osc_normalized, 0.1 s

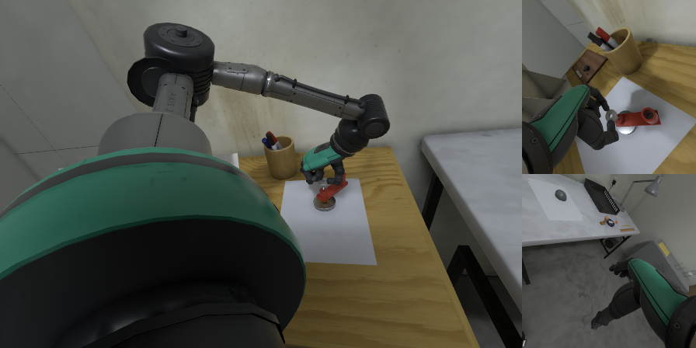R 409 -331 265, 0 0 -100, 100 0 0, 96, tips 15 -12 123, 21 106 124, 4 106 125, -13 107 122, -28 104 102. L 382 485 55, 0 0 -100, 61 -79 0, 11, tips 17 -28 107, 18 -63 108, 6 -45 64, -10 -42 57, -22 -41 52. Base. Head 67 32. Camera 130 83 461, 20 78 -59, 90 -39 -20

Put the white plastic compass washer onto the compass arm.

[0.000, 0.000, 0.000, 0.000, 0.000, 0.000, -1.00, 0.000, 0.000, 0.000, 0.000, 0.000, 0.000, 0.000, 0.000, 0.000, 0.000, 0.000, 0.000, 0.000, 0.000, 0.000, -0.005, 0.002, -0.020, 0.000, 0.000, 0.000, 1.00, 0.000, 0.000, 0.000, 0.000, 0.000, 0.000, 0.000, 0.000, 0.000, 0.000, 0.000, 0.000, 0.000, 0.000, 0.000, 0.000, 0.000, 0.000, 0.000, 0.000]
